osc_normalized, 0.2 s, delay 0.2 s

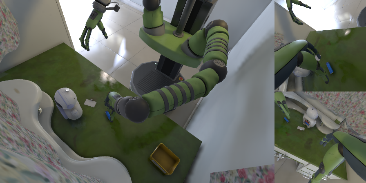R 574 -229 163, 0 0 -100, 100 0 0, 118, tips 15 -28 141, 23 110 144, 6 110 144. L 795 67 58, 26 -23 -94, 47 88 -8, 43, tips 16 0 145, 15 -83 144, 6 -34 80. Camera 975 293 644, -50 -28 -82, -61 78 11

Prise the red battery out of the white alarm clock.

[0.256, 0.105, 0.030, 0.106, -0.072, -0.065, -1.00, 0.000, -0.066, -0.018, 0.000, 0.036, -0.006, 0.000, 0.012, 0.000, 0.005, -0.109, 0.006, 0.022, -0.133, 0.184, 0.09, 0.000, 0.000, 0.000, 0.000, 0.000, 0.000, 0.000, 0.000, 0.000]
